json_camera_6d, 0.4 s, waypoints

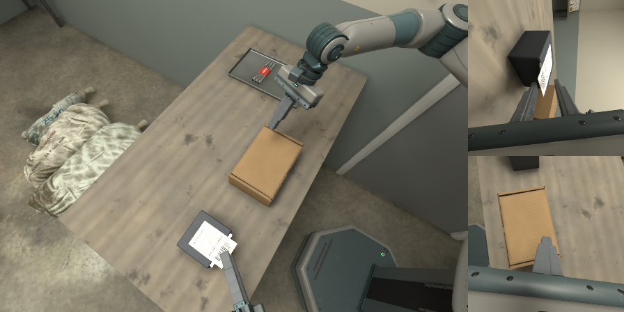R 123 -98 694, -35 62 70, -61 -72 33, 0. L -16 277 599, -33 -71 62, -24 -57 -79, 38. Base. Camera 1607, 2 -43 -90
{"right": {"position": [0.123, -0.098, 0.694], "rotation": [-0.715, 0.311, -0.626, -0.607, -0.721, 0.334], "gripper": 0.000}, "left": {"position": [-0.016, 0.277, 0.599], "rotation": [-0.911, 0.411, -0.018, -0.240, -0.567, -0.788], "gripper": 0.038}, "base": [0.000, 0.000, 0.000]}

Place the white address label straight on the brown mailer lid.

{"right": {"position": [0.123, -0.098, 0.694], "rotation": [-0.715, 0.311, -0.627, -0.607, -0.722, 0.334], "gripper": 0.000}, "left": {"position": [-0.017, 0.275, 0.600], "rotation": [-0.908, 0.418, -0.020, -0.242, -0.564, -0.789], "gripper": 0.000}, "base": [0.000, 0.000, 0.000]}
